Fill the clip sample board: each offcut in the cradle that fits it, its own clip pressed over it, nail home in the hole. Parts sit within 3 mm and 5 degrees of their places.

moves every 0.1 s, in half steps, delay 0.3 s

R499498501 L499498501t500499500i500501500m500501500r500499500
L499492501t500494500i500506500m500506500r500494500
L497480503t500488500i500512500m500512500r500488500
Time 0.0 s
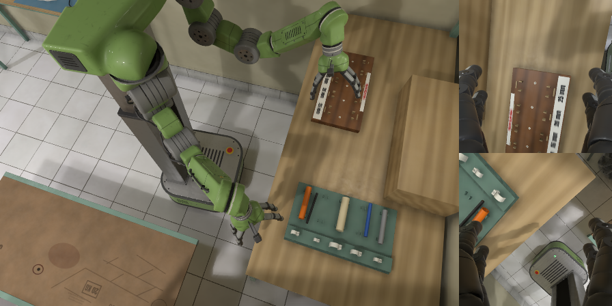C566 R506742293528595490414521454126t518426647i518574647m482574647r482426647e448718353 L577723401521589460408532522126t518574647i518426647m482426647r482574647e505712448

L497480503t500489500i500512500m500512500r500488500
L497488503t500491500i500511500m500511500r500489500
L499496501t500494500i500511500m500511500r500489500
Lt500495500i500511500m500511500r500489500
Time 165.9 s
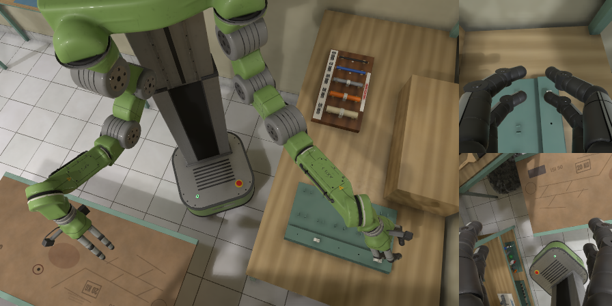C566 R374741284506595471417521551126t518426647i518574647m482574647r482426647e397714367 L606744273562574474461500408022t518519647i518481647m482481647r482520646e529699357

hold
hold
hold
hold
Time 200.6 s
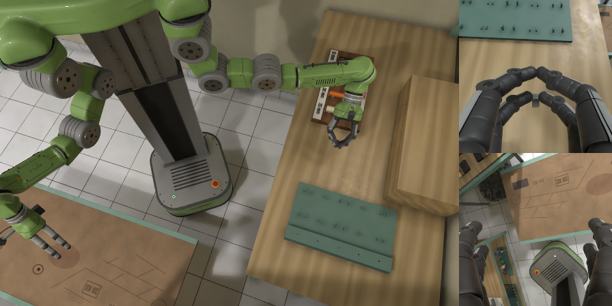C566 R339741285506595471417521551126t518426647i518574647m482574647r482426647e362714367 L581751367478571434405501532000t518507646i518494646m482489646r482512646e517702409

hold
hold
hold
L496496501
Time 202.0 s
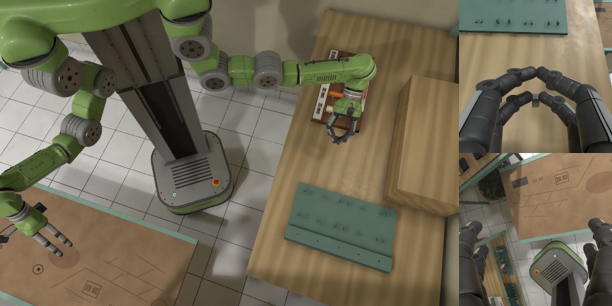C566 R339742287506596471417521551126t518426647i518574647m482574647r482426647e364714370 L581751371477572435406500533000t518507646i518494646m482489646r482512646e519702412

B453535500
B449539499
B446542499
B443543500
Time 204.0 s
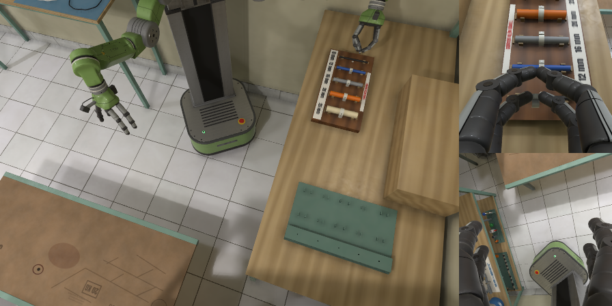C566 R379741391506595470417521552126t518426647i518574647m482574647r482426647e403714472 L621751474477572434406500534000t518507646i518494646m482489646r482512646e558702514

hold
hold
hold
hold
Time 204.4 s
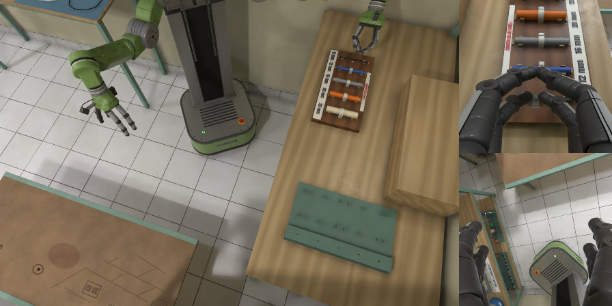C566 R379742390506595471417521552126t518426647i518574647m482574647r482426647e403714473 L621751472477572435406500534000t518507646i518494646m482489646r482512646e558702514

hold
hold
hold
hold
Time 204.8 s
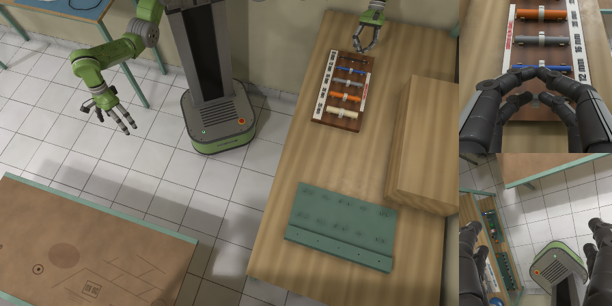C566 R379741391506595470417521552126t518426647i518574647m482574647r482426647e403714473 L621751473477572435406500534000t518507646i518494646m482489646r482512646e559702514

hold
L487512498500502500500
L478526494
L476536492500502500500
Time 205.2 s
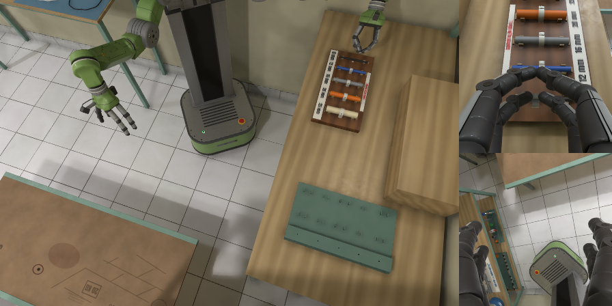C566 R379741390506595471417521552126t518426647i518574647m482574647r482426647e403714473 L621751473477572435406500534000t518507646i518494646m482489646r482512646e559702514

L482536495500502500500
L489530497
L496522501
L499514501
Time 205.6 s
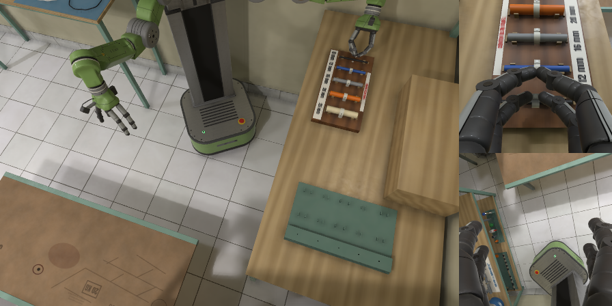C566 R379741390506595471417521552126t518426647i518574647m482574647r482426647e403714473 L618757471476572435406500535000t518507646i518494646m482489646r482512646e556705513

L499510501
hold
L497500503
L497498503
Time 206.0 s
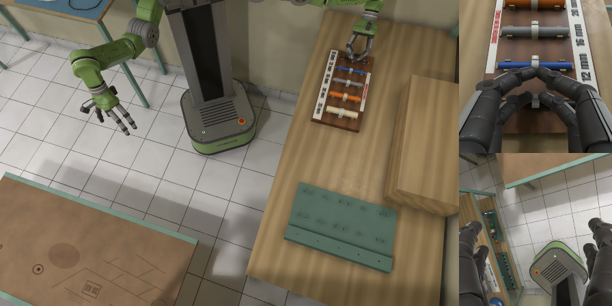C566 R379741390506595471417521552126t518426647i518574647m482574647r482426647e403714473 L617762471475572435406499535000t518507646i518494646m482489646r482512646e556707513

hold
Lm500505499
Lt500501500i500499499m500502499r500498499
Lt500507500i500492500m500496500r500503500
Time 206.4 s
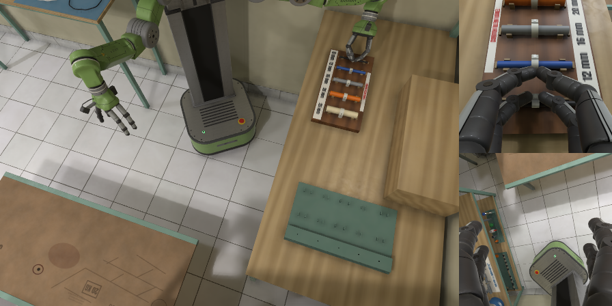C566 R379741390506595471417521552126t518426647i518574647m482574647r482426647e403714473 L617762471475572435406500535000t518507646i518494646m482489646r482512646e556708513

Lt500511501i500488501m500492500r500507500
Lt500510501r500507501
Li500493501
Lr500502500
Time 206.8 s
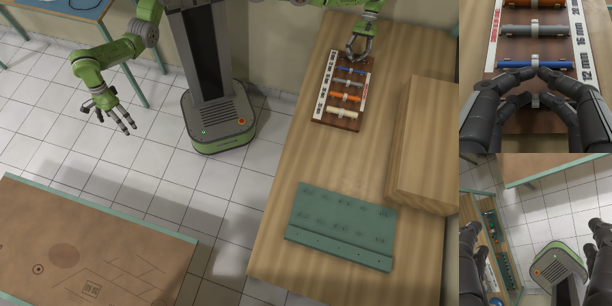C566 R379741390506595471417521552126t518426647i518574647m482574647r482426647e403714473 L617762471475572435406500535001t518509646i518492645m482488646r482513646e556707513

hold
hold
L497492500504500499500
L497488500510500496500
L497490497520500492500
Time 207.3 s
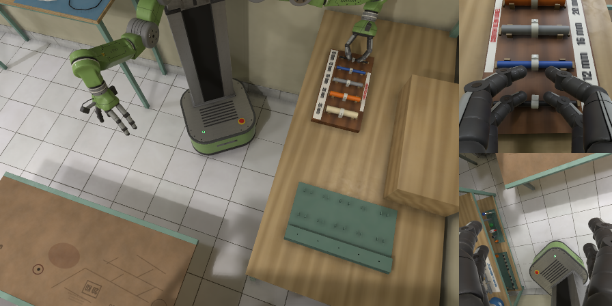C566 R379741390506595471417521552126t518426647i518574647m482574647r482426647e403714473 L617762471475572435406500535021t518519647i518481647m482481646r482519646e556707513

L494494494527500488500
L493496493531500487500
L494496494533500488500
L497496494533498488500
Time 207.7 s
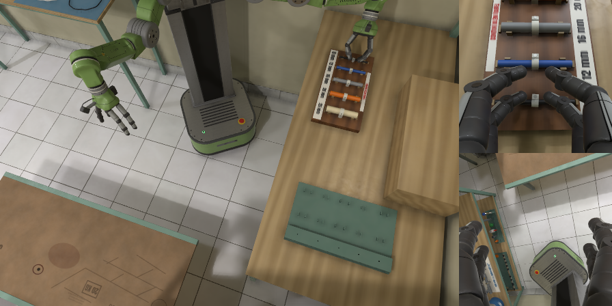C566 R379741390506595471417521552126t518426647i518574647m482574647r482426647e403714473 L617761471478579443406500535021t518519647i518481647m482481646r482519646e554707512

L497498494533498488500
L496500496533498488500
L496498496533500488500
L496498496527500491500
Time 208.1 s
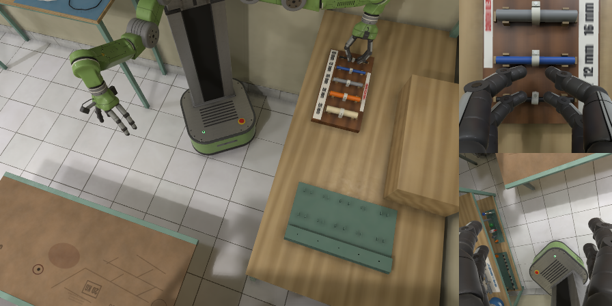C566 R379741390506595471417521552126t518426647i518574647m482574647r482426647e403714473 L616761470486592462406500534021t518519647i518481647m482481646r482519646e550708507

L497498497520500492500
hold
L497498500504500499500
hold
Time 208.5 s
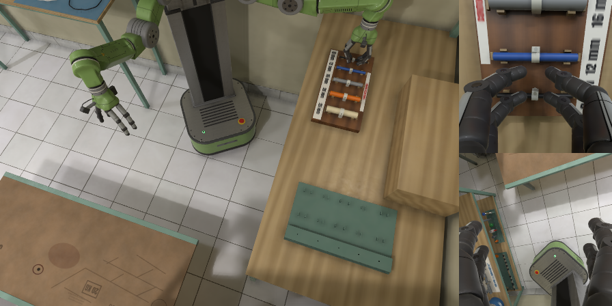C566 R379741390506595471417521552126t518426647i518574647m482574647r482426647e403714473 L616761469493598482406500534021t518519647i518481647m482481646r482519646e547708502

hold
Lt500497500i500503500m500502500r500498500
L499500501t500495500i500505500m500504500r500496500
Lt500495500i500505500m500504500r500496500
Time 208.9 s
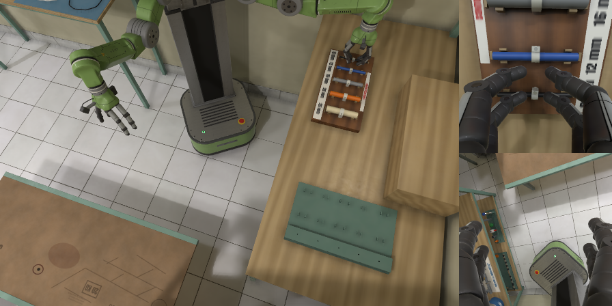C566 R379741390506595471417521552126t518426647i518574647m482574647r482426647e403714473 L616761469495599486406500534021t518519647i518481647m482481646r482519646e546708501

Lt500495500i500505500m500505500r500496500
Lt500495500i500505500m500505500r500496500
Lt500495500i500505500m500505500r500496500
Lt500495500i500506500m500505500r500496500
Lt500495500i500506500m500505500r500496500
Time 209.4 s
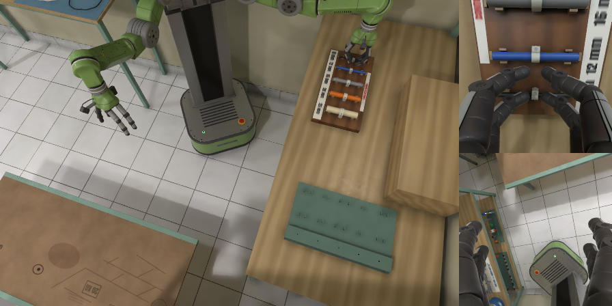C566 R379741390506595471417521552126t518426647i518574647m482574647r482426647e403714473 L616761469495599486406500534012t518514647i518486647m482484646r482515646e546708501

Lt500495500i500506500m500505500r500495500
Lm500505500r500495500
Li500503499r500495500
L499504501t500496498i500506497m500503499r500497499
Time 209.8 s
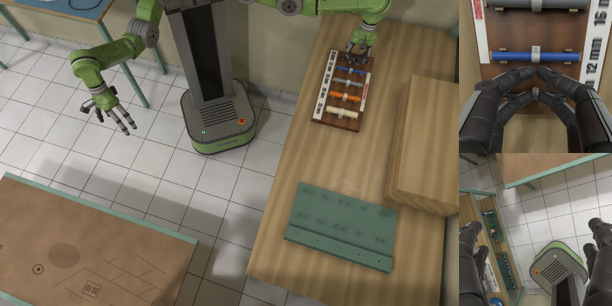C566 R379741390506595471417521552126t518426647i518574647m482574647r482426647e403714473 L616761469495599485406500534000t518507647i518492647m482491647r482511646e546708501

L500508503500498500500t500495498i500507497m500505498r500496498
L500510503
L499510501t500495498i500508497m500505498r500495498
Lt500494498i500509497
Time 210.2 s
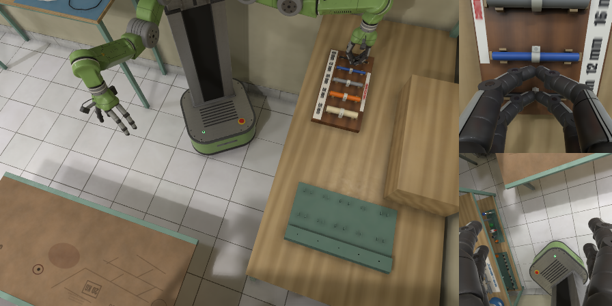C566 R379741390506595471417521552126t518426647i518574647m482574647r482426647e403714473 L616761469495599485406500534000t518506648i518493648m482494647r482507647e546708501

Lt500495498i500508497
hold
hold
hold
